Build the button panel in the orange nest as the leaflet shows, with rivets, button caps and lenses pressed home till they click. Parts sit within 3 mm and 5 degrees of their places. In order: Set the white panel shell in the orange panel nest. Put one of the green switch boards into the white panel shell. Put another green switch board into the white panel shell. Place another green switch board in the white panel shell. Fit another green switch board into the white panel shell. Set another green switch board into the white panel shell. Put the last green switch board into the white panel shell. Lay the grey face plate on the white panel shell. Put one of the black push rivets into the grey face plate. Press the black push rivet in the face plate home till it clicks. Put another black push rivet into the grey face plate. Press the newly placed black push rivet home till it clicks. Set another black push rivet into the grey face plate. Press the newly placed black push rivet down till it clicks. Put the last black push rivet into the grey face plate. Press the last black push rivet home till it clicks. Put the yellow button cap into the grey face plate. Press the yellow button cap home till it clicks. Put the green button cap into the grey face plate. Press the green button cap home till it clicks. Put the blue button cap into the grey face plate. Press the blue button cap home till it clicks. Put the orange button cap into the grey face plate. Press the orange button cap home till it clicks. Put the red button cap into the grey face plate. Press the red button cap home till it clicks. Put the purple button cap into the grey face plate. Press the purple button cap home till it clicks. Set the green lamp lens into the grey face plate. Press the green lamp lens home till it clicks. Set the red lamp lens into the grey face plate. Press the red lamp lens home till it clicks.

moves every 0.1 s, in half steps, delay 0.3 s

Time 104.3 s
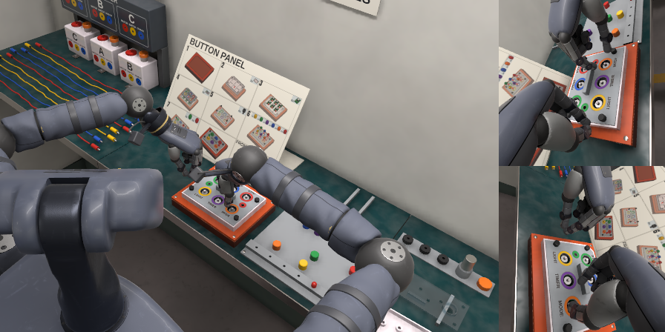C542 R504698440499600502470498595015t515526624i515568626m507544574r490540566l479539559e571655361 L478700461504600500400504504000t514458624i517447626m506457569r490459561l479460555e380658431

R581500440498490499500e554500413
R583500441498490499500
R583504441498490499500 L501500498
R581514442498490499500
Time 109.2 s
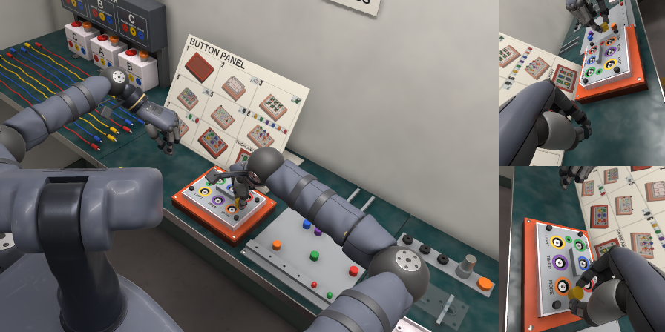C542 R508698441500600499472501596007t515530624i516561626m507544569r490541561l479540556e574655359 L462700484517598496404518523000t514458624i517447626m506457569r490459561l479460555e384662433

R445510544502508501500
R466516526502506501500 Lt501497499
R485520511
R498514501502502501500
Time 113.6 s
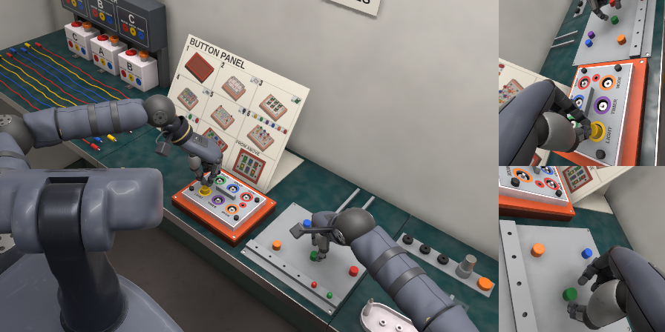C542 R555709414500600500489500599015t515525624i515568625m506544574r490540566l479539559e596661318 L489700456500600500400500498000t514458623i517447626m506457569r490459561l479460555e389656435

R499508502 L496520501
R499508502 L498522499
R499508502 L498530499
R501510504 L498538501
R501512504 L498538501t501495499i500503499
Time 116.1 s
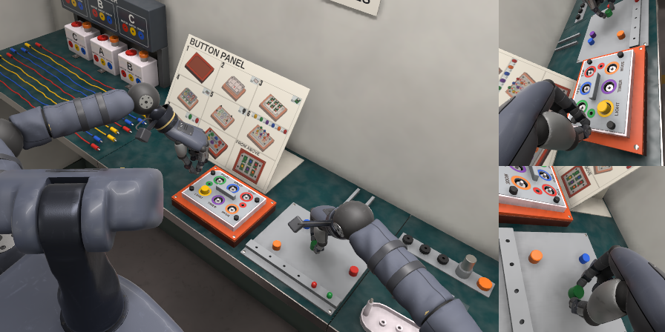C542 R554705416500600500488500599007t515532624i515563625m507544569r490541561l479540555e595659322 L479698466506600499400506507000t514457624i517446626m506457569r490459561l479460555e383658433

R423496567500498500500 L457510545501514490500
R423500567502498499500 L470512527500512494500
R425502567502498501500 L486506515501508496500
R425500567500498500500e437494575
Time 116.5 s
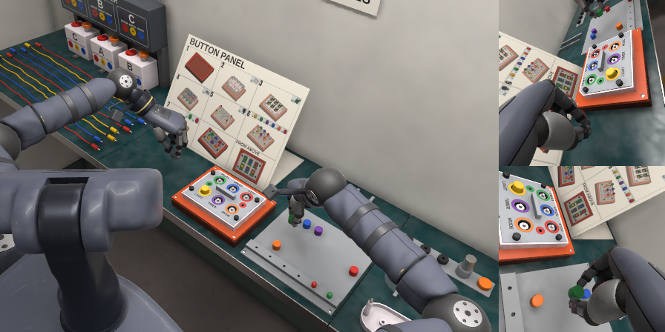C542 R539698429500600499486501599007t515532624i515563625m507544569r490541561l479540555e588655339 L465698480514599497402514517000t514457624i517447626m506457569r490459561l479460555e382660432

R423500567500496500500e432490571
R423500567
R425500567502498501500 Li500504499
R425500565502498499500
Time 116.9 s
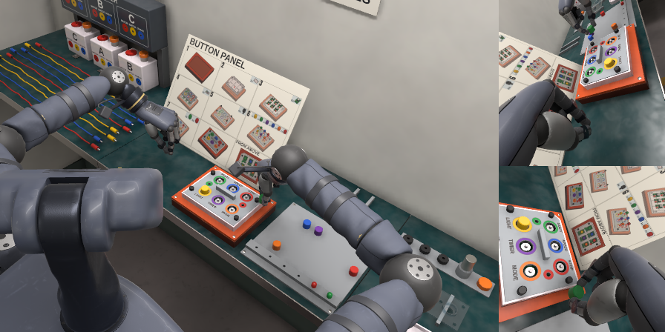C542 R524698443500600499485501599007t515532624i515563625m507544569r490541561l479540555e575655357 L461700484517598496404518523000t514458624i517447626m506457569r490459561l479460555e384662433

R434506557502498499500
R447510546502498501500
R468516529502498501500
R488520513502498501500
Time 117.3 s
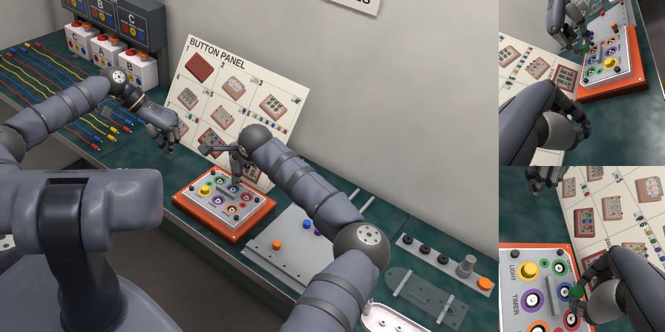C542 R505698460500600499482501598007t515532624i515563625m507544569r490541561l479540555e558654371 L462700484517598496404517523000t514458624i517447626m506457569r490459561l479460555e384662433

R499514502 Lt501497498i501503498
R501504498
Li501503499
Lt501497499
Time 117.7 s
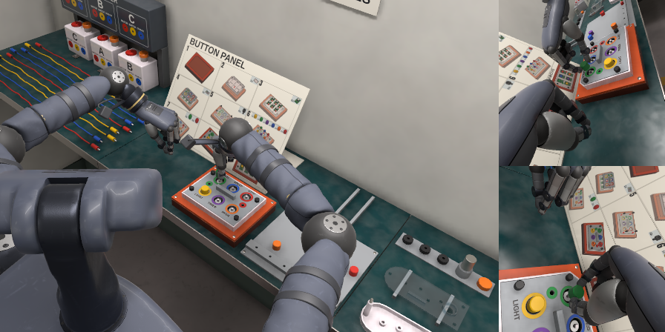C542 R497701467500600499480501598007t515532624i515563625m507544569r490541561l479540555e548657377 L461700484517598496404517523000t514458624i517447626m506457569r490459561l479460555e384662433

R500502500e502492499
R502504499499500502500e504496499 Li500503499e502502501
R502508499501500504500
R502512499
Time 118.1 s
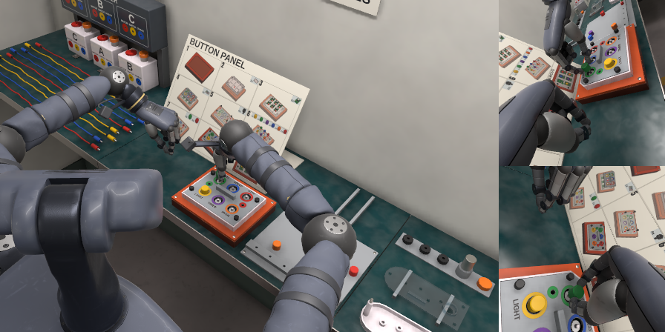C542 R497702467500600500480500598007t515532624i515563625m507544569r490541561l479540555e548657377 L462700484517598496404517523000t514458623i518446626m506457569r490459561l479460555e384662433

R502516499
R500510500t500501500i500499500
R500506500t500499500i500501500
Rt500498500i500502500
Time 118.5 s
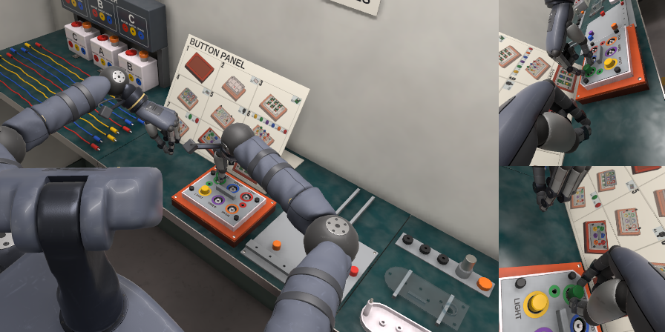C542 R497703467498600500480499598007t515532624i515563625m507544569r490541561l479540555e549658376 L462700484517598496404518523000t514458623i518447626m506457569r490459561l479460555e384662433

Rt500497500i500503500
Rt500497500i500503500
Rt500497500i500501500m500500501r500500501l500500501
R500496500t500497500i500501500 L502500499
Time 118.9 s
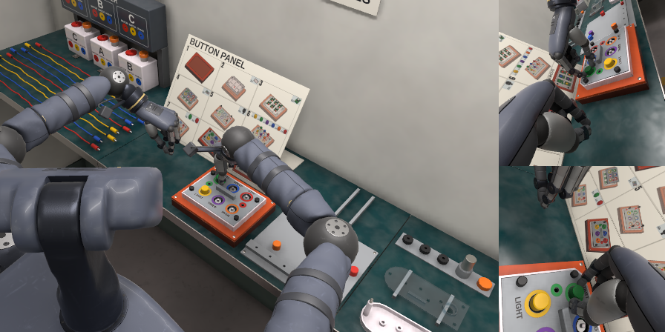C542 R497705467498600500480499598008t515531624i515564625m507544569r490541561l479540555e549659376 L462700484517598496404517523000t514458623i518447626m506457569r490459561l479460555e384662433

R500486500t500497500 L517494492499494504500
R503474497m500500502r500500501l500499501 L536488482500488508500
R526468486500502500500r500500502l500500501 L559490472502486509500e509480506
R552470474m500499503l500500502 L576492462502486509500
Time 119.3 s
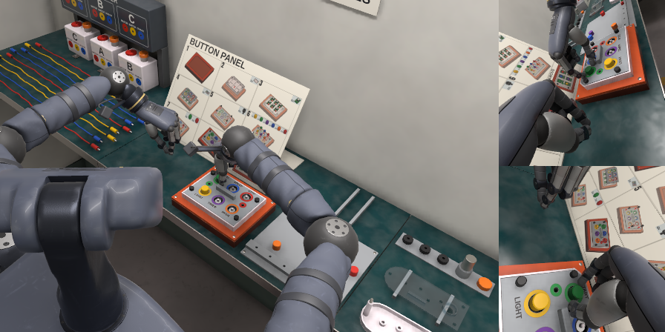C542 R497705467498600500480499598013t515527624i515567625m507544569r490541562l478540556e549659376 L462700484517599496404517522000t514458623i518447626m506457569r490459561l479460555e384662433

R574480461500502500500i499501500m500500502r500500502e567488464 L590496457501486511500
R590490455498504499500m499500502e576492454 L594498456500488508500
R595498452498504499500m499500502r500499501e576498447 L590502457500488508500
R594500454r500499501l501499501e570502444 L578504462502486509500
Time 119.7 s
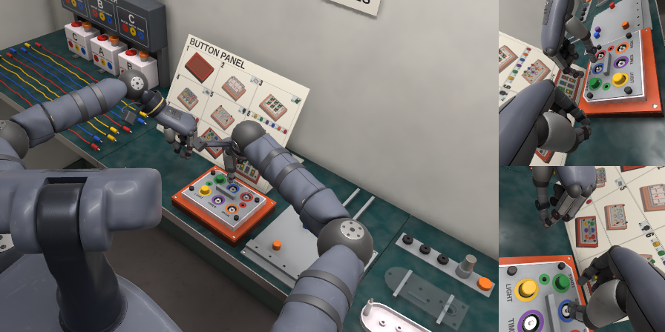C542 R505699463498600501481499598015t515526624i515568625m507543572r490541564l478540558e554656373 L476698477510600498401510512000t514458623i518447626m506457569r490459561l479460555e386659434

R593500454501502498500m500500501 L559508472502486509500
R593500452501504498500 L538512481502488507500
R593504454498504499500 L519508490501492504500
R590512455
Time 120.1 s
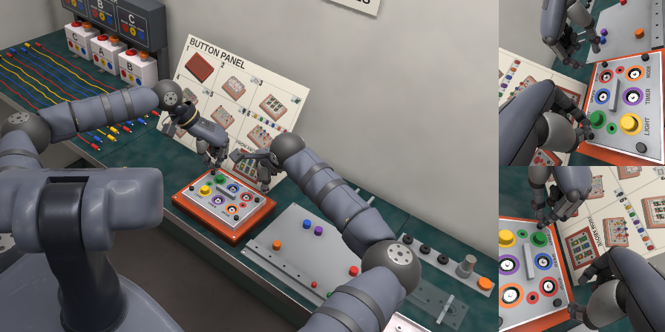C542 R526698452499600500484500599015t515526624i515569625m506543574r490540565l479539559e571655361 L494699469503600499400503503000t514458623i518447626m506457569r490459561l479460555e397656437

R578528462498502499500e537514445
R561544470500504500500e528512454
R536546482500504500500e516520471
R515540491e505520489
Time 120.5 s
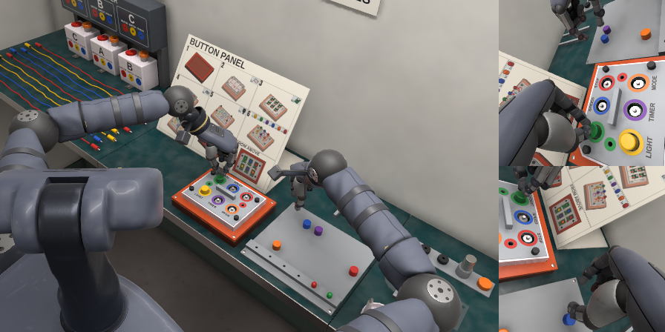C542 R546700442499600500486500599015t515526624i515569625m506543574r490540566l479539559e583657347 L498700467499600500400499498000t514458623i518447626m506457569r490459561l479460555e401655438

R504522499501502498500
R500508500
hold
hold
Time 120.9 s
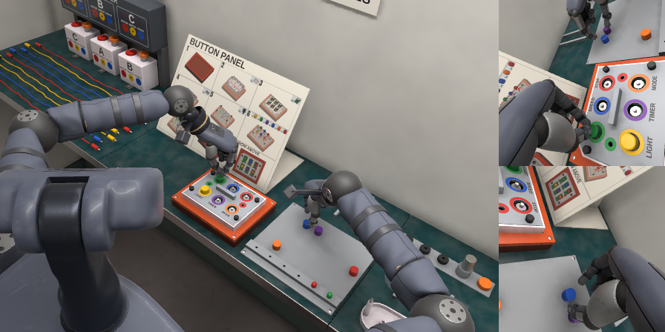C542 R553708439499600500488500599015t515526624i515569625m506543574r490540566l479539559e587661340 L498700467500600500400500498000t514458623i518447626m506457569r490459561l479460555e401655438

R499502502 L498506499
R499504502 L494512498
R499506502 L496518499
R499508502 L498522499
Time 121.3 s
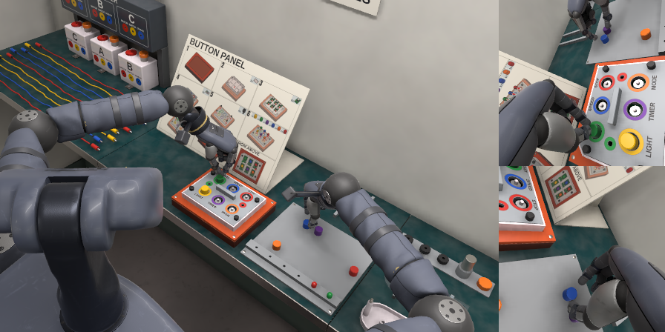C542 R553709439500600500489500599015t515526624i515569625m506543574r490540566l479539559e587661340 L497701467500600500400500498000t514458623i518447626m506457569r490459561l479460555e401655438

R499510502 L498530499t501497499
R499510504 L498538501i500503499
R501512504 L497538503t501496499
R503516505t500504500i500496500 L497536503i500503499
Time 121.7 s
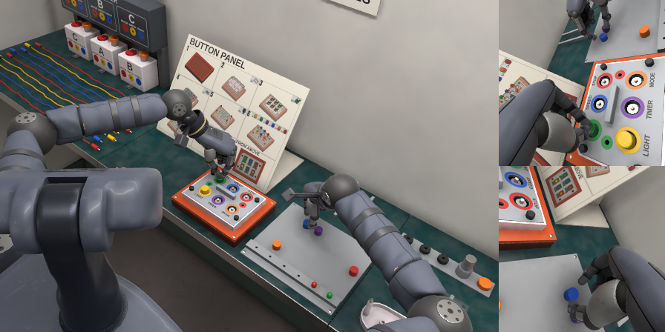C542 R553711439500600500489500599015t515526624i515569625m506543574r490540566l479539559e587662341 L497702466501600500400501498000t514458623i518447626m506457569r490459561l479460555e400656438

R503516505 L497522503t501495500
R502514507t500504500i500495500 L497506503i500504499
R501510504t500504500i500495500 L497494503
R499504502t500502499i500497499 L499484502
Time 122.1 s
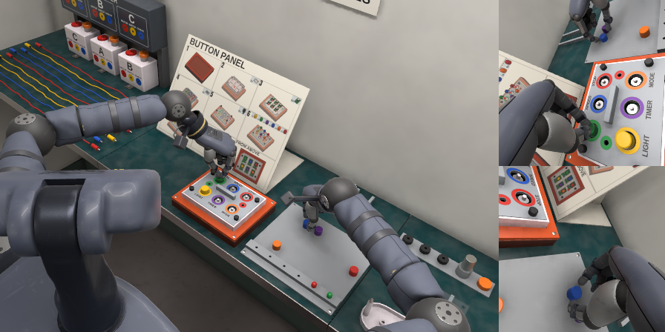C542 R553713439500600501489499599013t515527624i515567625m506543574r490540566l479539559e587663341 L497703466501600501400501498000t514458623i517448625m506457569r490459561l479460555e400657438

Rt501504499i501496499m500500498r500501498l500500498 L501484498t502495498
Rm500500497r500500497 Lt502495499i501506498
Rt500504500m500500497l500500497
R500502500m500500497r500500497l500501498
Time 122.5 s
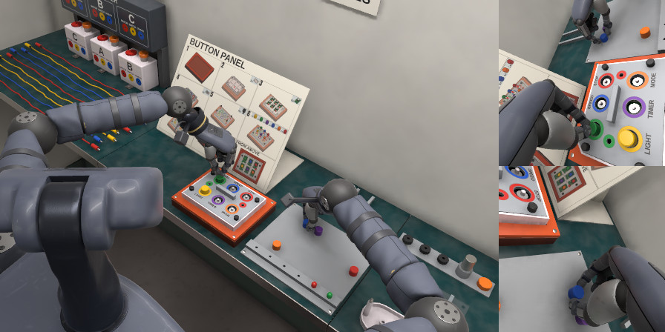C542 R553715440500600500489500599007t515531624i515563625m506543574r490540566l479539559e587664341 L497701467500600500400500498000t514458624i517447626m506457569r490459561l479460555e400656438

Ri500497499m500500497l500501498
Ri500496499r499501498
R501498498 L498498501i500505498
R500488500 L481494510499506496500
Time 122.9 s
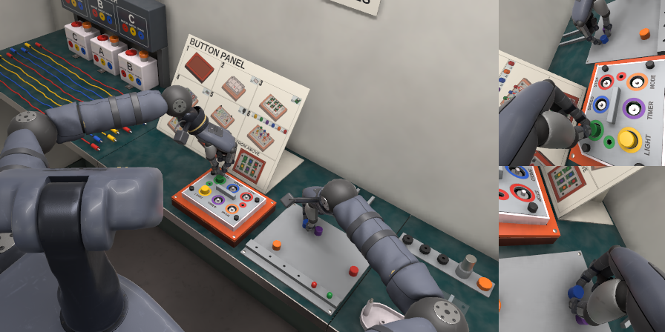C542 R553715440500600500489500599006t515531624i516563625m506543570r491540562l479540556e587664341 L497700467500600500400500498000t514457625i517447626m506457569r490459561l479460555e400656438

R498472501 L463488517500512492500
R493452502500498500500 L441490528498512491500t501496498i501505499
R484440506 L425494536498512491500e456508487
R461440517500498500500 L415498540498514491500i501505498e455506484
